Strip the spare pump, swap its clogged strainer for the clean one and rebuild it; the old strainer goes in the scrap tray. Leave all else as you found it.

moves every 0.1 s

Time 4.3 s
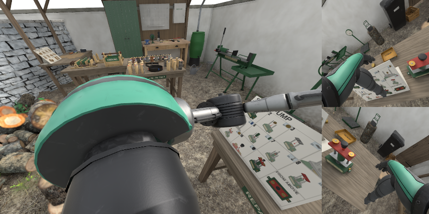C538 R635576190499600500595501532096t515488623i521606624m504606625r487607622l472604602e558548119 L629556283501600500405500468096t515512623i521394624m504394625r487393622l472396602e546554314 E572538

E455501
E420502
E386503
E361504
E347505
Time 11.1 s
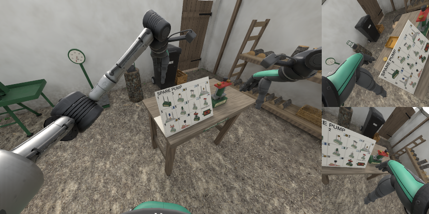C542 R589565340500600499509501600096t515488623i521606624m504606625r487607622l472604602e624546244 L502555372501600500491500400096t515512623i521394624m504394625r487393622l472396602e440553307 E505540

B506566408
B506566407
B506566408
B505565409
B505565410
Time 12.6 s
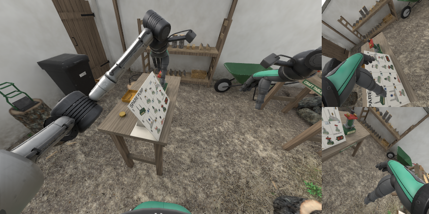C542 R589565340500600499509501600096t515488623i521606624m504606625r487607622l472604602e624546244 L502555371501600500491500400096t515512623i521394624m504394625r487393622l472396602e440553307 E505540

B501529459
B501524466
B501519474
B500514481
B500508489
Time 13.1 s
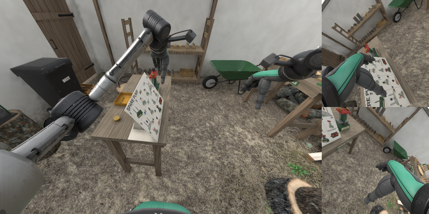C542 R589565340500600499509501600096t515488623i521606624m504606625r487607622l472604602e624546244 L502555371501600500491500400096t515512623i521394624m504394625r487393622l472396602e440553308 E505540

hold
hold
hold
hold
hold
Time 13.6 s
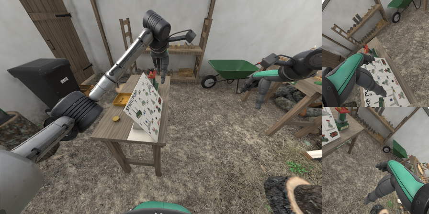C542 R589565340500600499509501600096t515488623i521606624m504606625r487607622l472604602e623546244 L502555371500600500491500400096t515512623i521394624m504394625r487393622l472396602e440553307 E505540

hold
hold
B500505500
B500511500
B501520500
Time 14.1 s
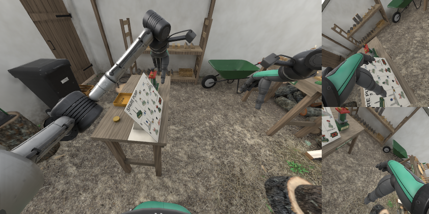C542 R589565340499600499509501600096t515488623i521606624m504606625r487607622l472604602e622546244 L501555371500600500491500400096t515512623i521394624m504394625r487393622l472396602e439553307 E505540

B501527500
B501535500
B501541500
B502547500
B502553500
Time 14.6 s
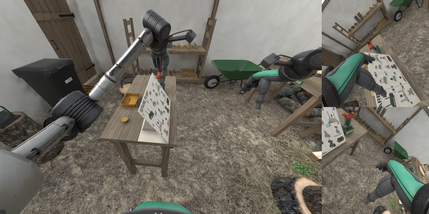C542 R589565340500600499509501600096t515488623i521606624m504606625r487607622l472604602e623546244 L502555372500600500491500400096t515512623i521394624m504394625r487393622l472396602e440553307 E505540

B502558500
B502562501
B502565501
B502568500
B502570500
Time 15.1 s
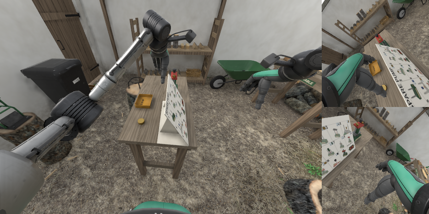C542 R589565340500600499509501600096t515488623i521606624m504606625r487607622l472604602e624546244 L502555371501600500491500400096t515512623i521394624m504394625r487393622l472396602e440553307 E505540

B502571500
B502571501
B502571500
B502569500
B502567500
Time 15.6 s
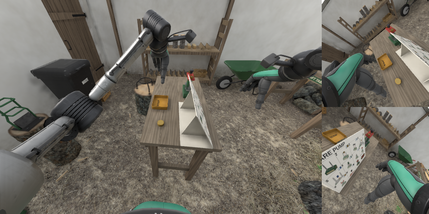C542 R589565340500600499509501600096t515488623i521606624m504606625r487607622l472604602e624546244 L502555371501600500491500400096t515512623i521394624m504394625r487393622l472396602e440553307 E505540

B502563500
B502559500
B502554500
B502549501
B501543501
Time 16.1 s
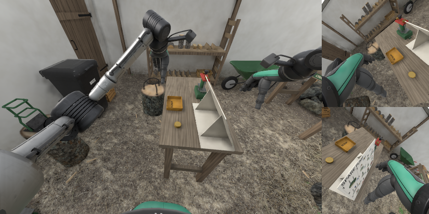C542 R589565340500600499509501600096t515488623i521606624m504606625r487607622l472604602e624546244 L502555371501600500491500400096t515512623i521394624m504394625r487393622l472396602e440553307 E505540

B501536500
B501529500
B501522500
B500514500
B500507500
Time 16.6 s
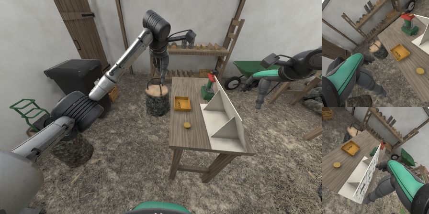C542 R589565340500600499509501600096t515488623i521606624m504606625r487607622l472604602e624546244 L502555371501600500491500400096t515512623i521394624m504394625r487393622l472396602e441553307 E505540

B500504497
B500506491
B500511483
B501517476
B501523469
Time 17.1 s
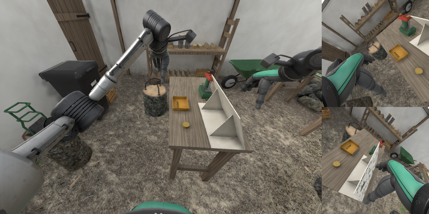C542 R589565340500600499509501600096t515488623i521606624m504606625r487607622l472604602e623546244 L501555371500600500491500400096t515512623i521394624m504394625r487393622l472396602e439553307 E505540

B501528462
B501532455
B502537449
B502541442
B502545437
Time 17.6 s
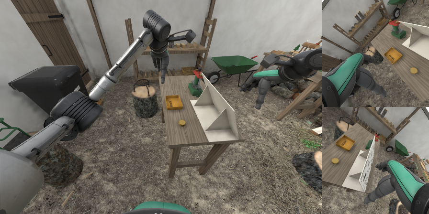C542 R589565340500600499509501600096t515488623i521606624m504606625r487607622l472604602e623546244 L501555372500600500491500400096t515512623i521394624m504394625r487393622l472396602e439553307 E505540

B503549431
B504553427
B504556422
B504558419
B505560415
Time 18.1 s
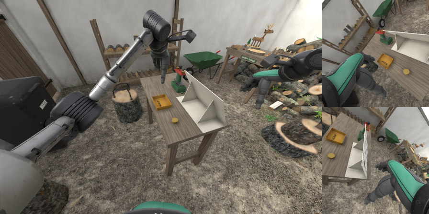C542 R589565340500600499509501600096t515488623i521606624m504606625r487607622l472604602e623546244 L502555372501600500491500400096t515512623i521394624m504394625r487393622l472396602e440553307 E505540

B505562413
B505564410
B505565409
B506566408
B506565409
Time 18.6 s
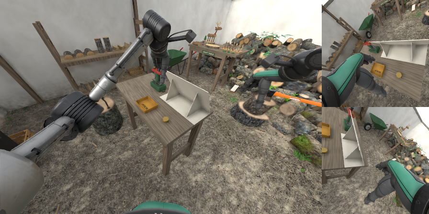C542 R589565340500600500509501600096t515488623i521606624m504606625r487607622l472604602e621546241 L502555372501600500491500400096t515512623i521394624m504394625r487393622l472396602e439553310 E505540

B506565409
B505564409
B505564410
B505562413
B505560417
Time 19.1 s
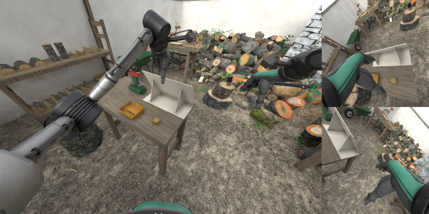C542 R589565340500600499509501600096t515488623i521606624m504606625r487607622l472604602e621546241 L502555372501600500491500400096t515512623i521394624m504394625r487393622l472396602e439553310 E505540

B504557420
B504554423
B503551428
B503548433
B502544439
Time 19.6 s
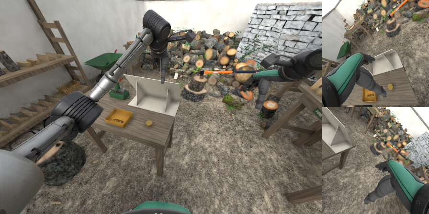C542 R589565340500600499509501600096t515488623i521606624m504606625r487607622l472604602e622546242 L502555371501600500491500400096t515512623i521394624m504394625r487393622l472396602e440553309 E505540

B502540444
B501536450
B501531457
B501526464
B501520471
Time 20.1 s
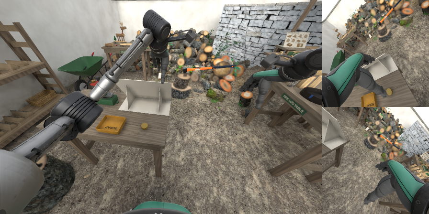C542 R589565340500600499509501600096t515488623i521606624m504606625r487607622l472604602e624546244 L502555371501600500491500400096t515512623i521394624m504394625r487393622l472396602e440553307 E505540

B501516478
B500510485
hold
hold
hold
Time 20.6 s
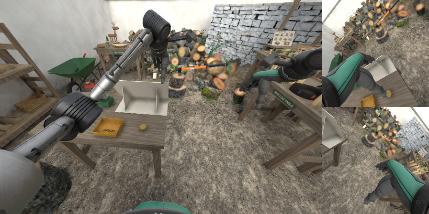C542 R589565340500600499509501600096t515488623i521606624m504606625r487607622l472604602e624546244 L502555371501600500491500400096t515512623i521394624m504394625r487393622l472396602e440553307 E505540

hold
hold
hold
hold
hold
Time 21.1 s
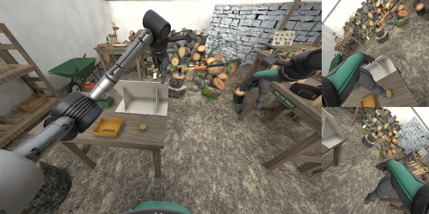C542 R589565340500600499509501600096t515488623i521606624m504606625r487607622l472604602e624546244 L502555371501600500491500400096t515512623i521394624m504394625r487393622l472396602e440553307 E505540

hold
B500501500
B501505500
B503512500
B506520500
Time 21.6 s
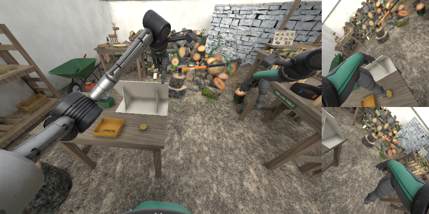C542 R589565340500600499509501600096t515488623i521606624m504606625r487607622l472604602e622546245 L501555372500600500491500400096t515512623i521394624m504394625r487393622l472396602e439553308 E505540

B508528500
B509535500
B511542500
B513548499
B515554499
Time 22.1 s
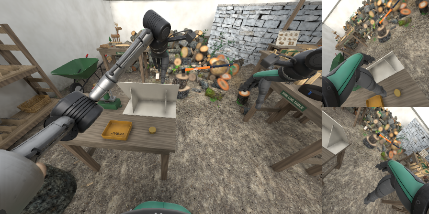C542 R589565340500600499509501600096t515488623i521606624m504606625r487607622l472604602e623546245 L502555372500600500491500400096t515512623i521394624m504394625r487393622l472396602e439553307 E505540

B515559499
B517564500
B518568500
B519571500
B519573500
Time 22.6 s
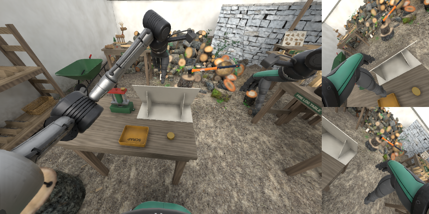C542 R589565340500600499509501600096t515488623i521606624m504606625r487607622l472604602e620546246 L502555372500600500491500400096t515512623i521394624m504394625r487393622l472396602e436553309 E505540

B520575499
B520576499
B520576499
B520575500
B520573500
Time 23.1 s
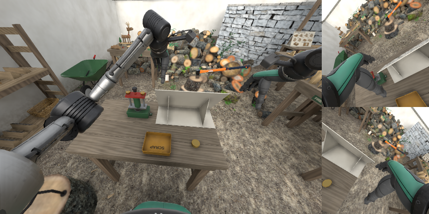C542 R589565340500600499509501600096t515488623i521606624m504606625r487607622l472604602e624546244 L502555371501600500491500400096t515512623i521394624m504394625r487393622l472396602e440553307 E505540

B519570500
B518567499
B516564499
B515560500
B514554500
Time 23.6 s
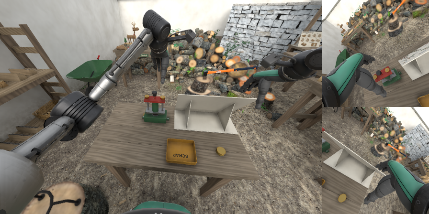C542 R589565340500600499509501600096t515488623i521606624m504606625r487607622l472604602e621546245 L502555371501600500491500400096t515512623i521394624m504394625r487393622l472396602e437553308 E505540

B513548500
B511541499
B509535500
B508528500
B506520500
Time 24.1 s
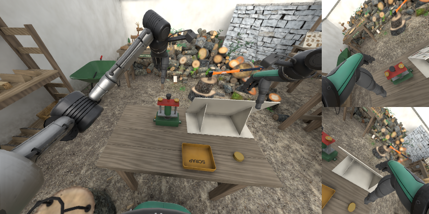C542 R589565340500600499509501600096t515488623i521606624m504606625r487607622l472604602e623546244 L502555371501600500491500400096t515512623i521394624m504394625r487393622l472396602e439553307 E505540

B503512500
hold
hold
hold
hold
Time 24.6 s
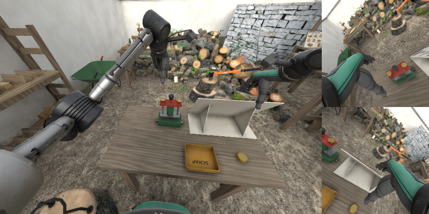C542 R589565340500600499509501600096t515488623i521606624m504606625r487607622l472604602e624546244 L502555372501600500491500400096t515512623i521394624m504394625r487393622l472396602e440553307 E505540

hold
hold
hold
hold
hold
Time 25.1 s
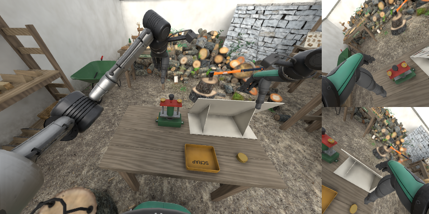C542 R589565340500600499509501600096t515488623i521606624m504606625r487607622l472604602e624546244 L502555371501600500491500400096t515512623i521394624m504394625r487393622l472396602e440553307 E505540

hold
Lr500502501
Li501500500m501500500r500525500l501510505
Li502500500m502500500r501555484l504540505
Lr502560458l507563484
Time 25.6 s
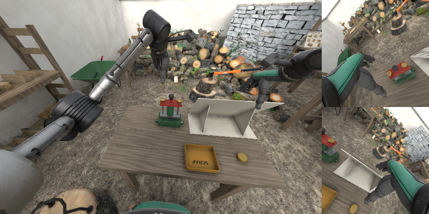C542 R589565340500600499509501600096t515488623i521606624m504606625r487607622l472604602e624546244 L502555371501600500491500400096t515512623i522395624m505394625r488420621l473409608e440553307 E505540

Li502500500r502540445l506553458
Lr501514460l502526457
Lr501502483l501504471
Lr501500496l500499489
L502503501t500497501i500506501m500503500
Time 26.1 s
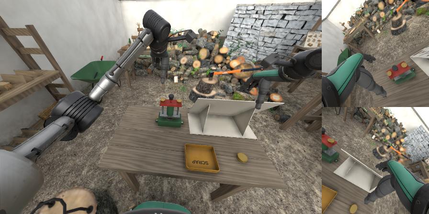C542 R589565340500600499509501600096t515488623i521606624m504606625r487607622l472604602e624546244 L502555371501600500491500400096t515512623i524395624m506394625r490460567l478461563e440553307 E505540

L509517507500501500500t500491501i500512501m500509500r500500499e499498501
L516532513t500489501i500514501m500512500e498495501
L517541517500501501500t500489500i500512500m500512500e500498500
L515540514t500489500i500511500m500512500e505505499
L509531508500501500500t500487500i500511500m500512500
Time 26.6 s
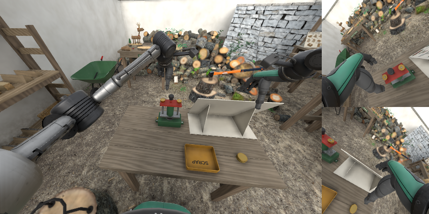C542 R589565340500600499509501600096t515488623i521606624m504606625r487607622l472604602e624546244 L507567377500600500490500401076t515500624i524411626m506407625r490460566l478461560e441553307 E505540

L504518503t500486500i500510500m500512500
L500506500t500489500i500505500m500506500
L499503499t500496500i500503500m500505500
Lt500497500m500504500
Lt501485498i499509499m500509498r500500499l501500498
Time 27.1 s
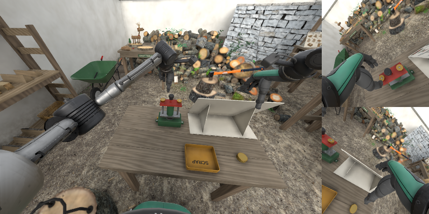C542 R589565340500600499509501600096t515488623i521606624m504606625r487607622l472604602e624546244 L509574378500600500489500401048t515485624i524422626m506421625r490460566l478461560e441555307 E505540

Lt500499500i500501500m500502500r500499500l501500499
Lr500499500
Lr500500501
hold
hold
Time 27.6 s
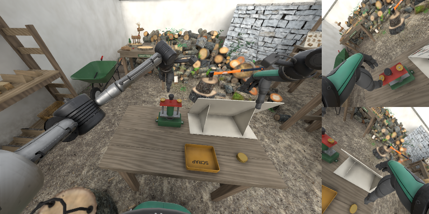C542 R589565340500600499509501600096t515488623i521606624m504606625r487607622l472604602e624546244 L509574378500600500489500401045t515484624i524423626m506423625r490460566l479461559e441555307 E505540

L500499500
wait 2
L501500500
L509503502
L516508503
L514518503
L506528501
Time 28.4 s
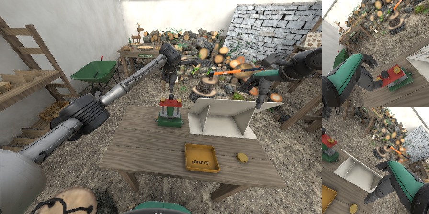C542 R589565340500600499509501600096t515488623i521606624m504606625r487607622l472604602e623546244 L513577379500600500489500401045t515484624i524423626m506423625r490460566l479461559e445555307 E505540

L500533500
L499532499
L499527500
L500521500
L501511500
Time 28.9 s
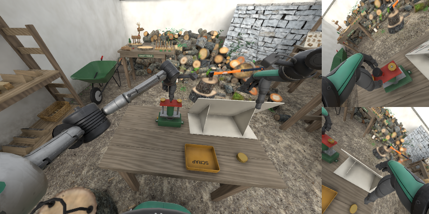C542 R589565340500600499509501600096t515488623i521606624m504606625r487607622l472604602e624546244 L513591379500600500489500401045t515484624i524423626m506423625r490460566l479461559e444562304 E505540

L500504499
hold
Lt500496500i500503500m500503500
Lt500490500i500509500m500508500
L500500500t500487500i500513500m500512500
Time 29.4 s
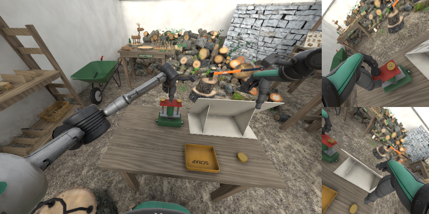C542 R589565340500600499509501600096t515488623i521606624m504606625r487607622l472604602e624546244 L513593379500600500489500401039t515480624i524426626m506426625r490460566l479461559e444562304 E505540

Lt500488500i500513500m500512500
Lt500489500i500512500m500512500
Lt500494500i500501500m500505500
Lt500496499i499505499m500502499r500500499
Lt501485494i498510496m500506496r500500497l500500498
